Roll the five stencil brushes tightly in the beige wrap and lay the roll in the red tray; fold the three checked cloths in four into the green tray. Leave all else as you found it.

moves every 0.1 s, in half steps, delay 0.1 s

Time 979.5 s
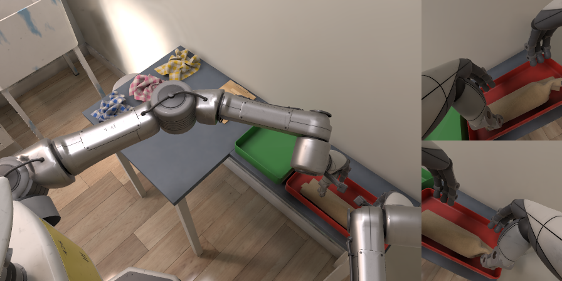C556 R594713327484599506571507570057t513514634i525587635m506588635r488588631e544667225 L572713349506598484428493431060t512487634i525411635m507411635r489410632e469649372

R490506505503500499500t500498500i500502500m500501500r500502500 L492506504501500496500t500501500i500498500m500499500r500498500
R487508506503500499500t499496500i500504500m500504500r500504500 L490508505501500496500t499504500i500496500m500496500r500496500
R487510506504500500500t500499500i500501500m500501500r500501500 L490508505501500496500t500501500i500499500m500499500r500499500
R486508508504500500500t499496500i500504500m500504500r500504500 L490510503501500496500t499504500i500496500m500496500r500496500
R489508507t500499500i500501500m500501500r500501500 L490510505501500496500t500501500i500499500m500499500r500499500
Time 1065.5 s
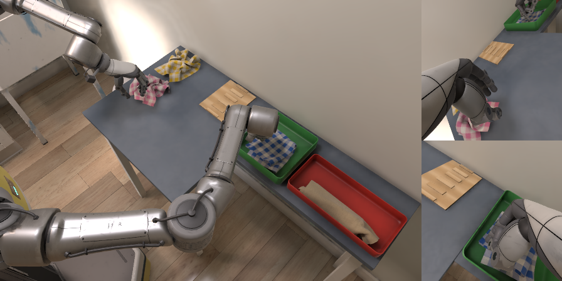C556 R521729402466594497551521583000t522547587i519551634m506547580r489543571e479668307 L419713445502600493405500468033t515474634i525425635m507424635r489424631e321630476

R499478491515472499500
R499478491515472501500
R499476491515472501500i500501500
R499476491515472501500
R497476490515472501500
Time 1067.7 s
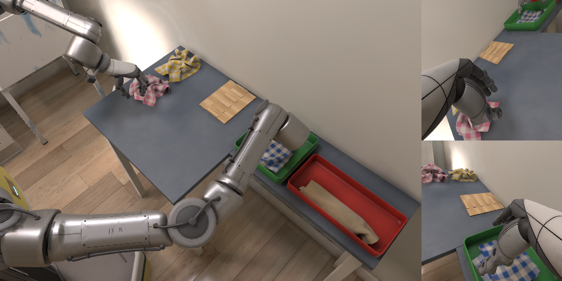C556 R521719398466594505505497600067t509494634i516607636m506547580r489543571e479670308 L419713445502600493405500468033t515474634i525425635m507424635r489424631e321630476

hold
Rt500501500i500501500
Rt500506501i500499500
R496498500t500502500i500501499
R496500500t500501500i500499500
Rt500506501i500494502m500500499r500500499
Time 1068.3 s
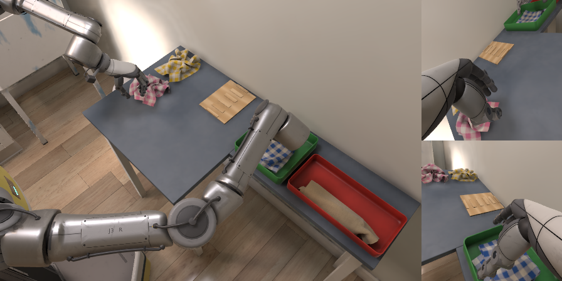C556 R521719398466594505505497600066t509495634i516607635m506547580r489543571e479670308 L419713445502600493405500468033t515474634i525425635m507424635r489424631e321630476

R494500498498498499500t500501500i500498500m501500500r500500501
Rt501503500i500496500r500500501
R494500500t500502499m500500501r500500501
Ri500497500
R494500498t501504500i500497500
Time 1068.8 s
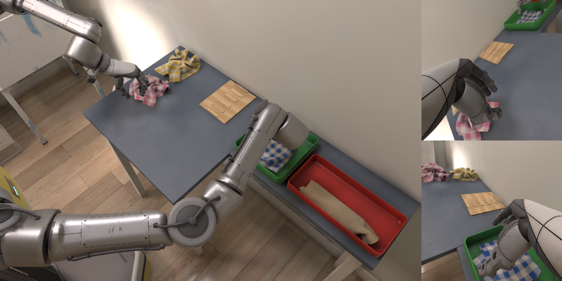C556 R521720398466594504504497600059t510499634i516603636m507547580r489543572e479670308 L419713445502600493405500468033t515474634i525425635m507424635r489424631e321630476

R494500498t501505500i500497499
Rt501505500i500497499
R496500500500498500500t501505500i500496500
Rt501505500i500494500e500492513
R494500500t500505500i500493500m500500499r500500499
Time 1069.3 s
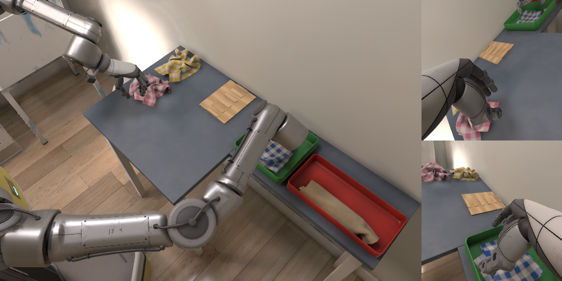C556 R520720398466594504504497600050t511506634i517597635m507547580r489543572e479670308 L419713445502600493405500468033t515474634i525425635m507424635r489424631e321630476

Rt500513500i500486500m500500497r500500497
R494498500t500502500i499499500m500501500r500500499
Rt501502500i500499500m500500501r500500501
R494500500t500501500i500497500
Rt500511499i501486499m500500498r500500499
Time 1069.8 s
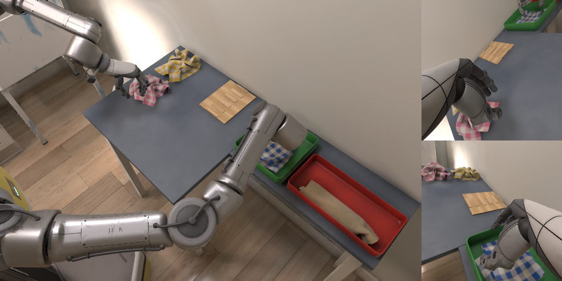C556 R520721398466594504503497600039t512513634i516589635m507547580r489543571e479670307 L419713445502600493405500468033t515474634i525425635m507424635r489424631e321630476

R494500498501498498500t500501500i500498500m500500501r501500500
R494500498t500501500i500499500m500500501r500500501
R494504500t500501500i499500500m500500501r500500501
R496510500t500502500
R496518500t501504500i500495500
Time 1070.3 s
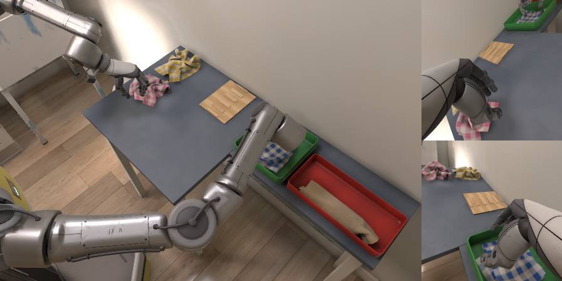C556 R519722398466594504502497600029t513519634i516581635m507547580r489543572e479671307 L419713445502600493405500468033t515474634i525425635m507424635r489424631e321630476

R498526499498500499500t500504500
R496530499i500496500
R496532499t501503500i500497500
R496532499500500500500t501503500i500496500
R498530499t501503500i500496500
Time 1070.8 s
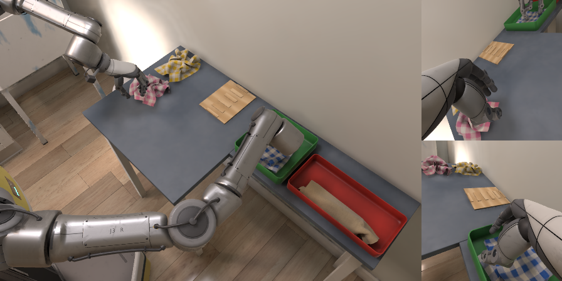C556 R519730398466594503502498600023t514523634i516577635m507547580r489543572e478675308 L419713445502600493405500468033t515474634i525425635m507424635r489424631e321630476

R498528499t501503500i500496500
R499522497t501503500
R496516499t501503500
Rt500501500i500498500
Rt500507499i501491498m500500498r500500498
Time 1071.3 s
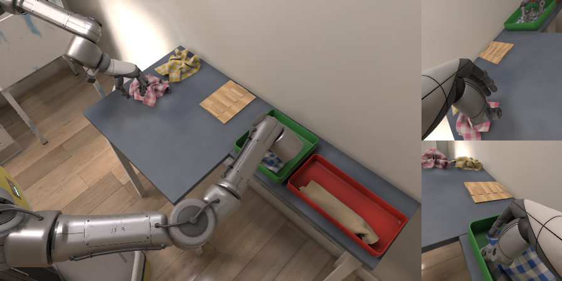C556 R519736398466594503502498600016t515527634i517573635m507547580r489543572e477678310 L419713445502600493405500468033t515474634i525425635m507424635r489424631e321630476

Rt500500501i499500500m500500501r500500499
Rt499500500i499500500m500500501r500500501
Rt500499501i499505501r500500501
hold
hold
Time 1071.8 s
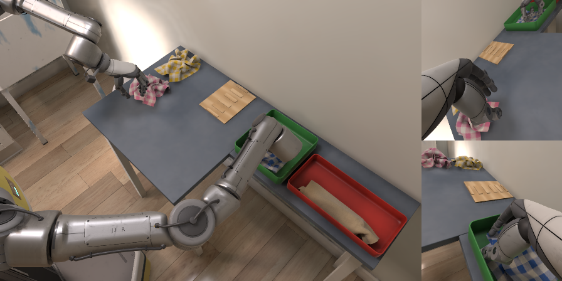C556 R519736398466594503502498600014t515529634i516572635m507547580r489543571e477678310 L419713445502600493405500468033t515474634i525425635m507424635r489424631e321630476

R496500499
hold
R496502499
R498504499
R498504499
R496502499
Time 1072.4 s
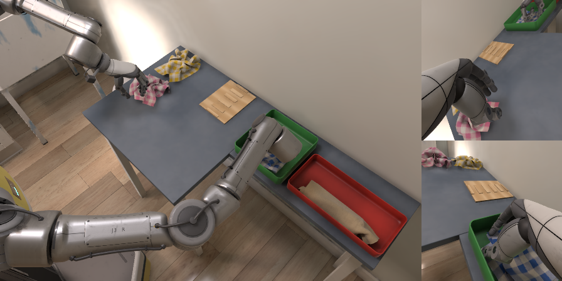C556 R519737398466594503502498600014t515529635i516572635m507547580r489543571e477678310 L419713445502600493405500468033t515474634i525425635m507424635r489424631e321630476

R496500499
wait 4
R496500499
R496504499
R496504499
R496506499t500499500
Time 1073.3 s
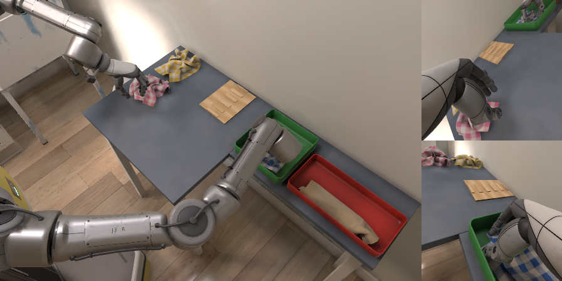C556 R519738398466594503503498600014t515530634i516572635m507547580r489543571e477679310 L419712445502600493405500468033t515474634i525425635m507424635r489424631e321630476

hold
hold
R498504499t500499500
hold
Rt500499500
R496502499
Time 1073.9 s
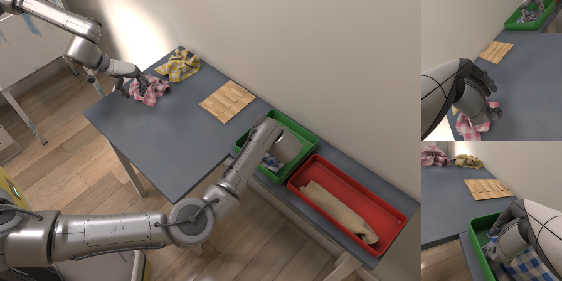C556 R519738398466594502502498600014t515529634i516572635m507547580r489543571e477679311 L419713445502600493405500468033t515474634i525425635m507424635r489424631e321630476

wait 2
Rt500501500i500499500
Rt500503499i500497499
Rt501507498i501493498m500500497r500500498
Rt501511497i502489497r500500497
R496502499t500509498i501492498m500500496r500500497
Rt500504500i500497500m500500497r500500497
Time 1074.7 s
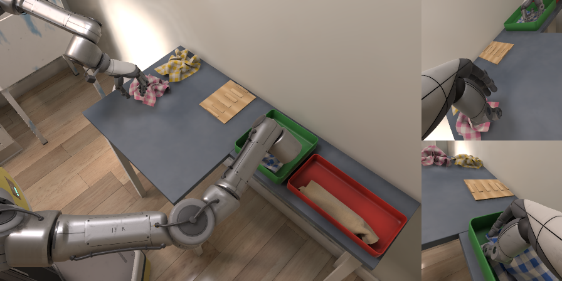C556 R519739398466594503502498600002t517537632i518563633m507547578r489543569e477679311 L419713445502600493405500468033t515474634i525425635m507424635r489424631e321630476

R496500499t499501500i499499500m500500497r500500497
Rt499500501i500500501m500500497r500500497
R496502499t499499501i500501501m500500497r500500497
Rt499498501i500502501m500500497r500501497
Rm500501498r500501499
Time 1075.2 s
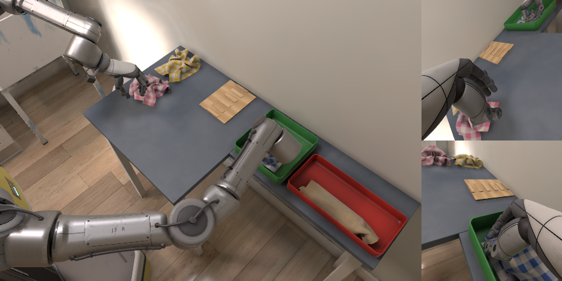C556 R519739398466594503502498600000t517540632i518561634m507547573r489544565e477679311 L419712445502600493405500468033t515474634i525425635m507424635r489424631e321630476

Rt499497501i499503501m500500501r500501501
Rt499496501i499503501
Ri499504501m500500502r500500503
Rt499495502i499505502m500500507r500499507
Rt499494502i499505502m500500504r500499506
Rt499496502m500500505
Rt500499500i500501500
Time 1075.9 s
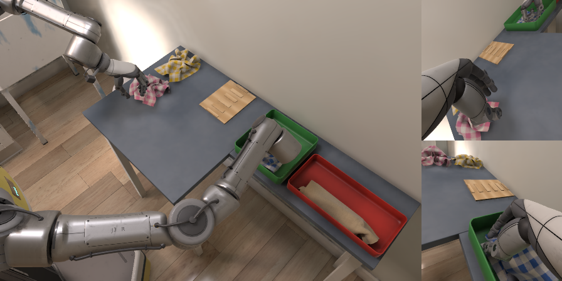C556 R519738398466594503502498600002t516537634i517565635m507547579r489544571e477679311 L419713445502600493405500468033t515474634i525425635m507424635r489424631e321630476

R499504497t500504499i500495499m500500501r500500499
Rt500509498i501491498m500500496r500500497
R496502499t500509498i501491497m500500496
Rt500507498i501494498r500500497
Rt500506498i501495498m500500497r500500497
Rt500506498m500500497r500500497
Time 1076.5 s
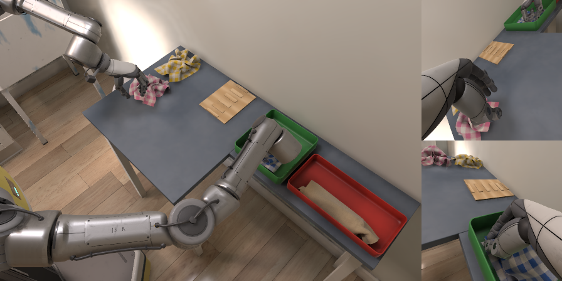C556 R519739398466594503502498600000t517542633i518559634m507547576r489544568e477679311 L419713445502600493405500468033t515474634i525425635m507424635r489424631e321630476

R497502497t500506498m500500497r500500497
Rt500506498m500500497r500501497
Rt500506498m500500497r500501497
R496504499t500506498m500500497r500501497
Rt500506498m500500497
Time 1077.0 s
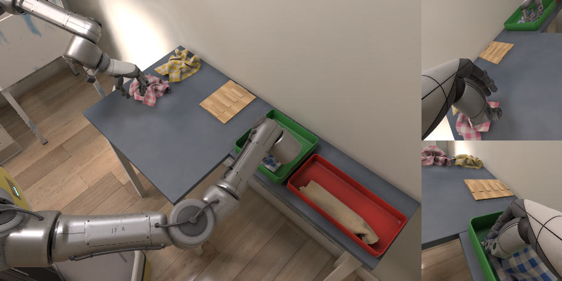C556 R519739398466594503502498600000t517543632i518559634m507547571r489545563e477679311 L419713445502600493405500468033t515474634i525425635m507424635r489424631e321630476

Rt500506498m500501498r500501498
Rt500506498m500501498
Rt500506498r500502499
Rt500506498
Rt500506498
Rt500506498
Rt500506498
Rt500506498
Rt500506498
Rt500506498
Rt500506498
Rt500506498
R498498499t500506498
Rt500506498
R496500499t500506498
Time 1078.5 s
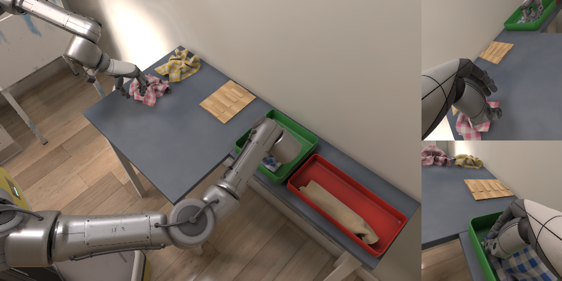C556 R519739398466594503502498600000t517543633i518559634m507548568r489547560e477679311 L419713445502600493405500468033t515474634i525425635m507424635r489424631e321630476

R496496499t500502500i500498500
R496492499t499503499i500497499
R496488499t500503499
R496486499t500502500i500499500m500500501r500499501
R499488497t499500500i500500501m500500502r500498503
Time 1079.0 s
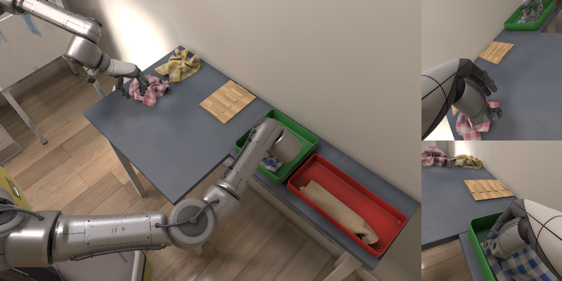C556 R519737398466594503502498600000t517542633i518559634m507548568r489547560e477678310 L420713445502600493405500468033t515474634i525425635m507424635r489424631e321630476

R501488498t499496501i499504501m500499504r500499505
R500486500t499493501i499505501m499499510r500499506
R498482499t499495501m499499506r500499506
R498474499t499496501i499503501r500499505
R501468498i500502500m500500502r500499504
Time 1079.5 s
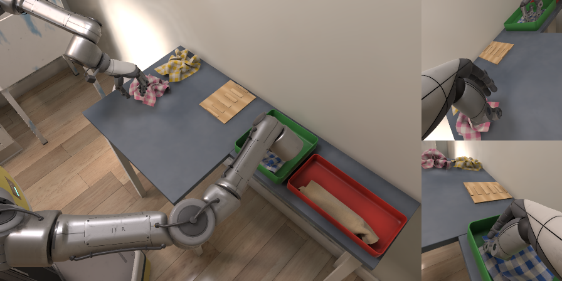C556 R519734398466594503502498600003t516537634i517565635m507547576r489545568e477677310 L419713445502600493405500468033t515474634i525425635m507424635r489424631e321630476

R501464498r500499503
R499462497
R500460496499504497500t500499500i500501500m500500502
R499458491497508497500m500500502
R496456482494516493500m500500502
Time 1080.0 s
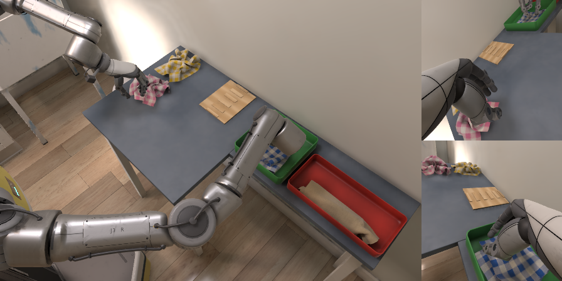C556 R520725398467594503504499600006t516535635i517566635m507547579r489543571e479672306 L419713445502600493405500468033t515474634i525425635m507424635r489424631e321630476

R495452474491522490500t500499500i500501500e508466445
R492452469488526487500e507454441
R492452469488528487500i499501500e504458448
R492454469488528487500t500499500i499501500e500464453
R492454471490526488500e499464461
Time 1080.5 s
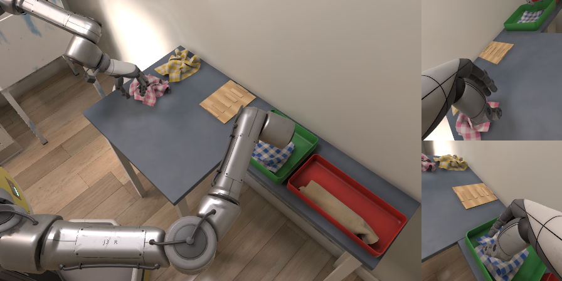C556 R520713390478598499528507596008t516534635i516567635m507547580r489543571e480662290 L419712445502600493405500468033t515474634i525425635m507424635r489424631e321630476

R491462478491520490500
R495472485494516493500
R496484492
R498494495498502499500
hold
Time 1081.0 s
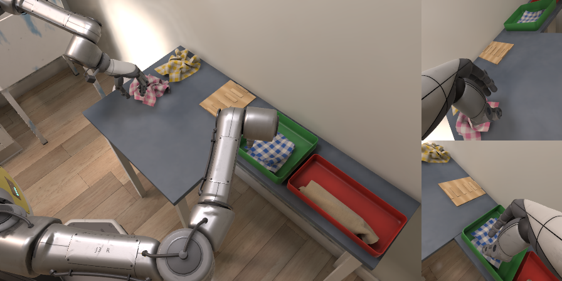C556 R519707386483598497540510591009t516533635i516568635m507547580r489543571e479657285 L419713445502600493405500468033t515474634i525425635m507424635r489424631e321630476

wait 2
Ri500501500
Rt499495501i500507502m500500504r500500501
Rt497483502i499521503m499504522r499498514
Rt495468501i505532502m497527546r498511541
Rt494464498i505530499m498550549r498542557
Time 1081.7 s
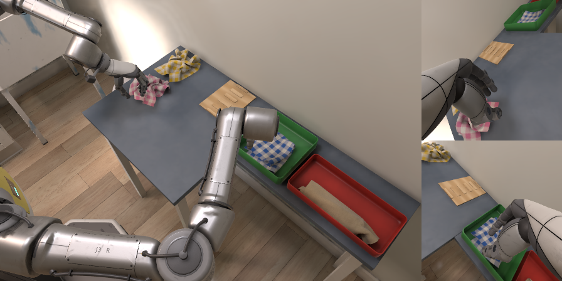C556 R519707386483598496539510591026t514523636i516582638m506548595r489541580e479657285 L419713445502600493405500468033t515474634i525425635m507424635r489424631e321630476

Rt496473496i506524496m500554530r499569543
Ri505513497m502535509r501551519
Rm502521500r502525501
Rr501512498
hold
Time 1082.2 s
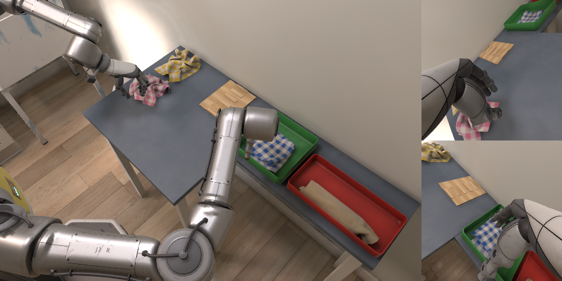C556 R519707386483598496539510591104t509490633i524612635m506609635r489605633e479657285 L419713445502600493405500468033t515474634i525425635m507424635r489424631e321630476

R495498502t500501500i500499500m500501500r500505499
R490498505 L495500502
R481500512501496498500t500503500i500498500m500497500r500498500 L490500505501498498500t500499500i500501500m500501500r500501500
R471500519503494497500r500498500 L486500510501494496500
R461500524503492497500t501504500i500496500r500498500 L482500513501492496500
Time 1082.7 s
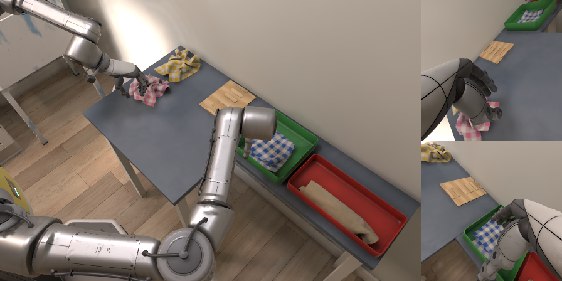C556 R517707388483599496538510592102t509492633i525610635m506610635r489611631e479657286 L419713446503600493406501467033t515474634i525425635m507425635r489425631e319630476

R455500528503492499500t500503501i500498500r500496500 L480502514501492496500t500495499i500503499m500501499r500501500
R454502532504492500500t500508501i500496501m500498500r500494500 L480504514501492496500t500498500i500502500m500502500r500502500
R454502532505492498500t501503500i500497500m500497500r500498500 L479504516501492496500t500496500i500502500m500501500
R455502530505492498500t501504500i500495500m500495500r500497500 L480502514501492496500t500502501i500499501m500500501r500501500
R455502530505490498500m500495500r500496500 L480502514501492496500t500501500i501500500r500501500
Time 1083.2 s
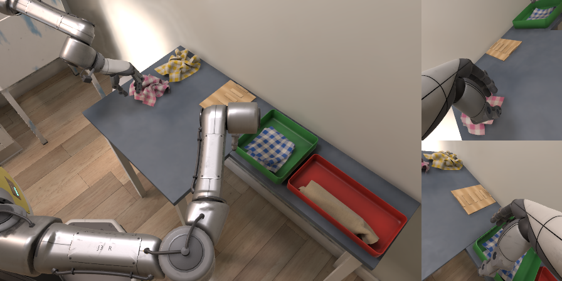C556 R506708396485599499531506595091t510499634i524604636m506607635r489606631e480660288 L414714450507600495408504460027t515470634i525428635m507427635r489427631e314631477

R453502529504490500500t501504500i500495500m500495500r500495500e502504522 L482502515501492496500t500495499i500503500m500502500r500502500
R452502531503490499500m500495500r500495500 L482502515501492498500t500499500i500502500m500503500
R455500530503492497500t501505500i500495500m500495500r500495500 L480502514501492498500t500496499i499502499m500502499r500502500
R455502530505492498500i500496500m500495500r500495500 L480502514503492497500t500502501i500501500m500501500r500501500
R455502530504492500500t500504500i500498500m500499500r500494500 L480502514503492497500t500501500r500501500
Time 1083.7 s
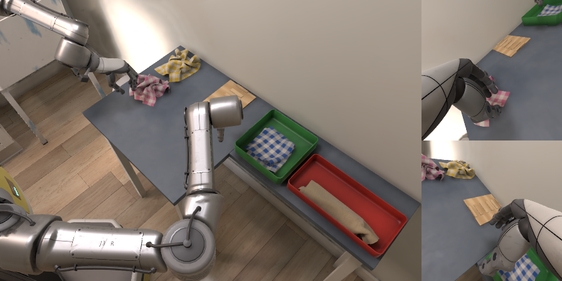C556 R495709404487599501524502597078t511504634i524598635m506599635r489599631e480661292 L410715454510599496412507454023t516468634i525430635m507429635r489429631e309632478

R455502530504490500500t500501500m500499500r500499500 L480502514501492496500t500495499i500503500m500502500r500501500
R455502530505492498500t500503500i500497500m500497500r500498500 L482502515501492496500t500498500i500501500r500502500
R455502530505492498500t501505500i500495500m500495500r500496500 L480502514501492496500t500498500i500501500m500501500
R455502530505492498500m500495500r500495500 L480502514503492497500t500494498i500504499m500502499r500502500
R455502530504490500500t501505500i500495500m500495500r500495500 L480502514503492497500t500500501i500501500m500502500
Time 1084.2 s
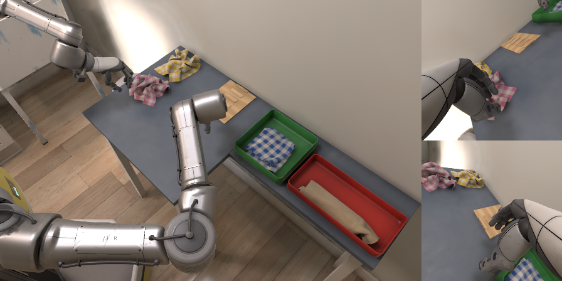C556 R484710412489599504516498599068t512509634i524593635m506594635r489593631e480665297 L405715458513599499416511447019t516466634i525432635m506430635r489431631e303633478

R453504529504490500500t501504500i500495500m500495500r500495500 L482502513501492496500t500498500i500501500m500501500r500502500
R455502528503492497500t501504500i500495500m500495500r500495500 L482504513501492496500t499504502i500498501m500499501r500501500
R455502528503492497500t501504500i500495500m500495500r500495500 L484504513501492496500t500500501i500501500m500502500r500501500
R455502528505492498500t501504500i500495500m500495500r500496500 L488506510501492498500t500496499i500502500m500501500
R455502530504490500500t501504500i500495500m500495500r500495500e497508531 L493508508501494498500t500499500i500501500m500502500
